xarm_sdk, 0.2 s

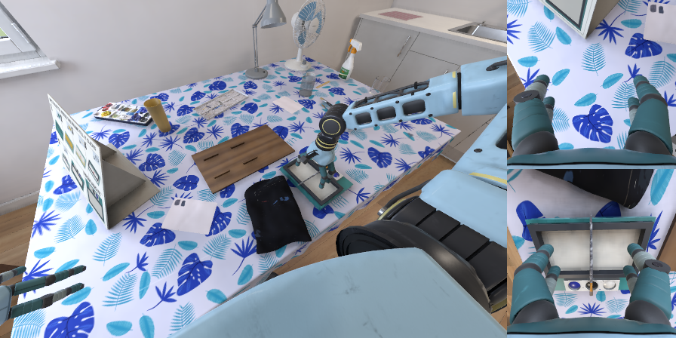R 359 -391 73, 0 0 -100, 99 13 0, 102, tips 19 -61 132, 19 58 132, -19 58 132, -19 -58 132. L 351 361 122, 46 -21 -86, -42 -91 0, 112, tips 19 66 131, 19 -66 131, -19 -66 131, -19 66 131. Base. Head -26 52. Camera 119 -33 565, 55 -27 -79, -44 -90 0
right.set_servo_cartesian([359.0, -391.2, 72.5, -179.9, 0.2, 97.6])
right.set_gripper_position(779)
right.move_thumb(18.6, -60.6, 131.6)
right.move_index(18.6, 58.0, 132.1)
right.move_middle(-18.6, 58.2, 132.0)
right.move_ring(-18.6, -58.1, 132.2)
left.set_servo_cartesian([351.0, 360.6, 121.8, -179.9, -30.1, -25.1])
left.set_gripper_position(850)
left.move_thumb(18.6, 66.1, 131.0)
left.move_index(18.6, -66.1, 131.0)
left.move_middle(-18.6, -66.1, 131.0)
left.move_ring(-18.6, 66.1, 131.0)
base.move(0.0, 0.0, 0.0)
head.move(-26.0, 52.1)

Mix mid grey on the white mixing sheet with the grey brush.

right.set_servo_cartesian([359.1, -391.0, 72.7, -179.9, 0.2, 97.6])
right.set_gripper_position(848)
right.move_thumb(18.6, -65.7, 131.2)
right.move_index(18.6, 66.4, 131.5)
right.move_middle(-18.6, 66.0, 131.3)
right.move_ring(-18.6, -66.3, 131.6)
left.set_servo_cartesian([350.9, 360.5, 121.8, -179.9, -30.1, -25.1])
